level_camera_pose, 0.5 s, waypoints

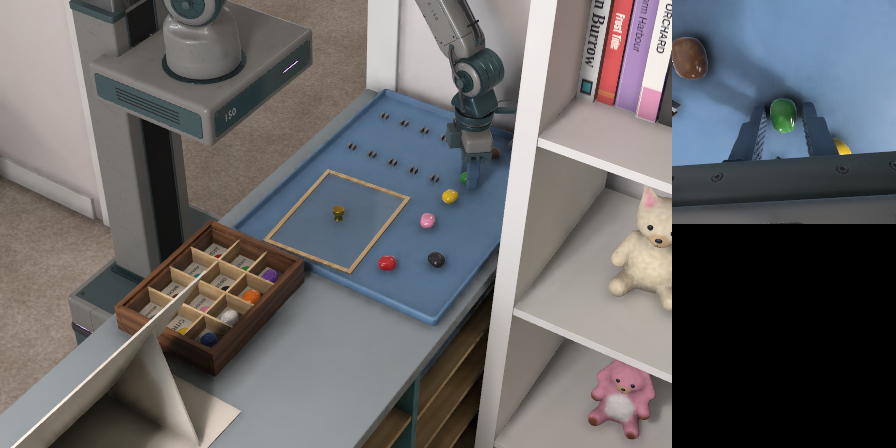R 242 1273 1610, 1 100 0, 12 0 -99, 33. Base. Camera 1291, 0 65 76, 100 0 0
R560818653501600500512500401033 B500500500

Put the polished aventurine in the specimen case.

R560817653501600500512500401019
